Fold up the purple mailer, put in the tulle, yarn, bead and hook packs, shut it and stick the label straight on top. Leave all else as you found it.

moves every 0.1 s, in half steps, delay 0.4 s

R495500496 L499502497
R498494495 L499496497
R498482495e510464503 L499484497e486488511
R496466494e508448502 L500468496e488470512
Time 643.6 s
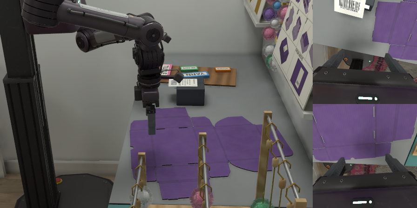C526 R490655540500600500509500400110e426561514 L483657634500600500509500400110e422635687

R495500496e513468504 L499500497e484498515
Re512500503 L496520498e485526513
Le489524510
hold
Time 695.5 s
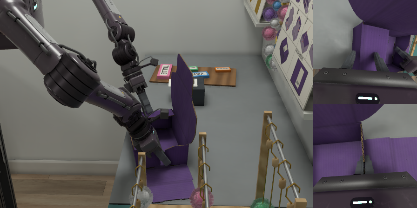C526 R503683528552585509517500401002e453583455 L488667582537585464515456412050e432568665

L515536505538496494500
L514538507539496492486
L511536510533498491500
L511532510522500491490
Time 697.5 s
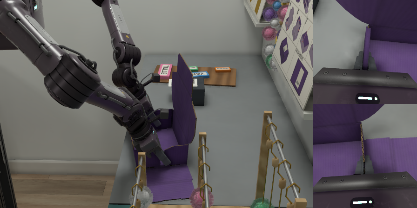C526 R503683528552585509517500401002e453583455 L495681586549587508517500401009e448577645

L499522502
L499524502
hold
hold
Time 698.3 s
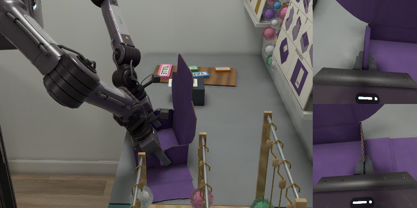C526 R503683528552585509516500401002e453583455 L496682586550586508516500401009e448577644

R500502500
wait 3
R500502500500500500512
hold
hold
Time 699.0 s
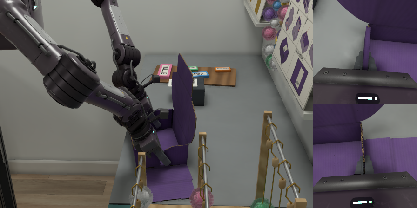C526 R503683528552585509516500401002e453583455 L496682586550586508517500401009e448577644

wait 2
L497516501
R496492498500500500521 L497514501
R486468498 L497508501
R479448497 L497504501
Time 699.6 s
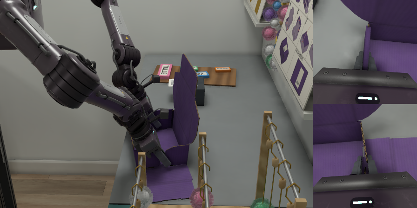C526 R503683528552585509516500401014e453583455 L496682586550586508517500401009e448577644

R476440495 L497502501
R476438495e493474472
R477436498
R476448495504502502465
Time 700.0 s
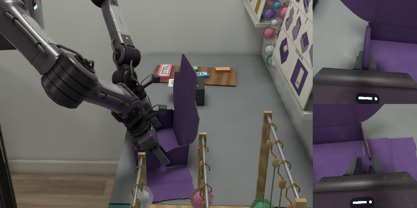C526 R501678528552585509516500401035e452582453 L496682586550586508517500401009e448577644

R471476482514506507500
R468498474525510512500 L497498501
R467504471530512512500 L497486501
R469502472530512512500 L501476507500504500500
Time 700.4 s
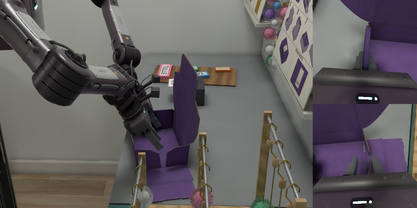C526 R496664527552585509516501401035e450577446 L496682586550586508517500401009e447577645

R466502473530510512500 L506478525500510500500
R468500474530510512500 L509484542498514499500
R468502474529512514500 L512488553498518499500e487456540
R470506475530512512500 L511492556500520500500e485454540
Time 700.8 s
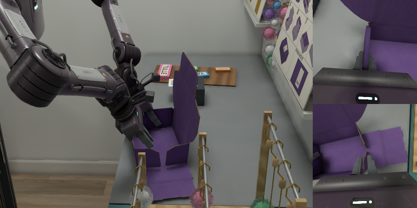C526 R490662521546586521508520402006e441573437 L495680586549587509517500401009e447577645

R469518472530510512500 L513492557500520500500e483460536
R474536472524508509500 L512492554498518499500
R485560480513506506500 L512492554498518499500e467480537
R494576490505502503500 L509494546498516499500e464488534
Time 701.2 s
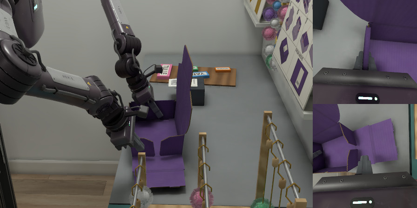C526 R483662515541584537496542409000e431567428 L498676596550587503505501400009e445570653

R496580494 L505498527e481494517
R496568494 L501502507e496498505
R497538496 L498502499500500500500e499498502
Le499498502
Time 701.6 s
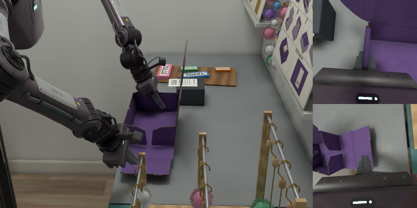C526 R479672510538580547488554417000e425566426 L501674608550587495490500401009e440563661

hold
hold
hold
hold
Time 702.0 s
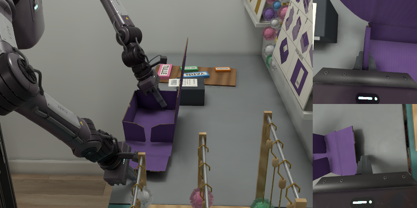C526 R479683509538580547489555417000e428573430 L502674609550587494488500401009e437563663

L497502501
R499500502
hold
hold
R498502499
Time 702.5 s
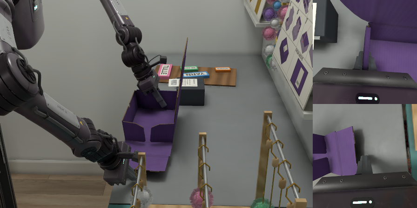C526 R479683509538580547489554417000e428573429 L502674610550587494488500401009e437563663

R499502502
R502502514
R508500530500498500500e521504512
R508484530496498500500
R506462520488498501500
R500446522484500501500
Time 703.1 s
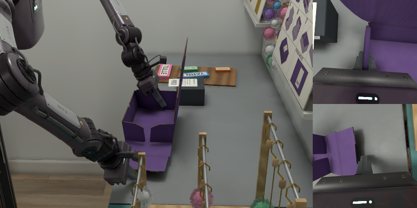C526 R479682509538580547489554417000e428573430 L501674610550587494488500401009e437563663

R500440529481500502500 L496500494496502500500
R500442538479500503500
R503448546474500503500
R504458553471500504500
